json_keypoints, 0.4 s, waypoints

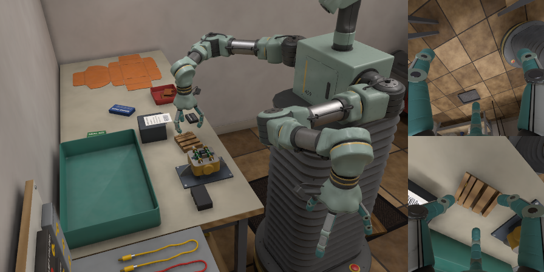R 477 -327 95, 0 0 -100, -1 100 0, 81, tips 0 -49 146, 42 24 146, -42 24 147. L 426 459 218, 0 0 -100, 0 -100 0, 142, tips 0 82 147, 71 -41 147, -71 -41 147. Base. Camera 942 894 903, -34 -76 -55, -90 43 -4
{"right": {"points": [477.4, -327.2, 215.3, 478.0, -377.9, 95.3, 476.5, -276.4, 95.3], "thumb": [0.0, -48.7, 146.4], "index": [42.5, 24.3, 146.5], "middle": [-41.9, 24.4, 146.8]}, "left": {"points": [425.6, 458.9, 337.6, 425.5, 377.6, 217.8, 425.5, 539.7, 217.4], "thumb": [0.0, 82.0, 146.6], "index": [71.1, -41.0, 146.5], "middle": [-71.1, -41.0, 146.5]}, "base": [0.0, 0.0, 0.000]}

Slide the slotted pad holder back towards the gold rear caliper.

{"right": {"points": [477.5, -328.0, 208.2, 477.8, -380.7, 88.2, 476.7, -275.4, 88.2], "thumb": [0.0, -52.7, 146.4], "index": [46.1, 26.3, 146.4], "middle": [-46.1, 26.6, 146.8]}, "left": {"points": [425.7, 459.2, 337.5, 425.6, 377.8, 217.7, 425.6, 539.9, 217.3]}}
